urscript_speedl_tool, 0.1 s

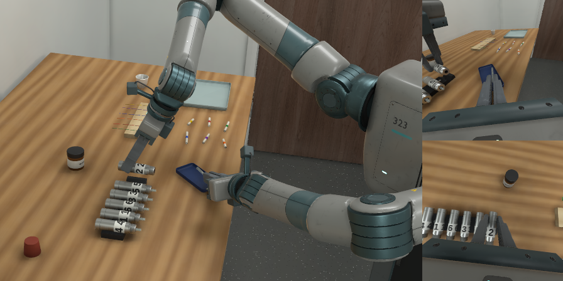R -142 813 1321, -42 90 7, 17 0 98, 24. L 61 843 1329, -38 40 83, 91 0 42, 5. Camera 876, 4 48 87, 100 -8 0

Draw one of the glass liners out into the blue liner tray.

speedl(in_tool([0.000, 0.000, 0.000, 0.00, 0.00, 0.00]), a=5) # right
rq_move(254) # right
speedl(in_tool([0.000, 0.000, 0.000, 0.00, 0.00, 0.00]), a=5) # left
rq_move(255) # left
